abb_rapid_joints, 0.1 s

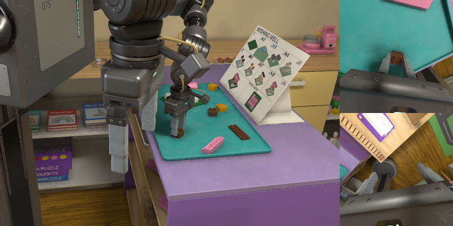R joints 145 45 -133 114 -76 33 150, 451 -368 1150, 0 0 -100, 0 -100 0, 110. L joints 81 45 -114 125 -68 -22 -34, 369 291 808, 0 0 -100, -35 -94 0, 31. Torso joints 752. Base. Camera 610 -820 1437, -21 87 -45, 96 26 5
T_ROB_R: MoveAbsJ [144.6,44.9,-132.7,114.5,-75.5,32.6,149.6], vmax, fine, tool0;
T_ROB_R: g_MoveTo 110.0;
T_ROB_L: MoveAbsJ [81.2,45.1,-114.0,124.9,-67.7,-22.2,-34.0], vmax, fine, tool0;
T_ROB_L: g_MoveTo 30.5;
Set_torso [751.6];
Set_base [0.0,0.0,0.0];

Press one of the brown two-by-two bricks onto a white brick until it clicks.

T_ROB_R: MoveAbsJ [144.7,45.0,-132.7,114.6,-75.5,32.6,149.6], vmax, fine, tool0;
T_ROB_L: MoveAbsJ [83.3,46.3,-113.5,127.2,-69.3,-20.7,-33.3], vmax, fine, tool0;
T_ROB_L: g_MoveTo 22.4;
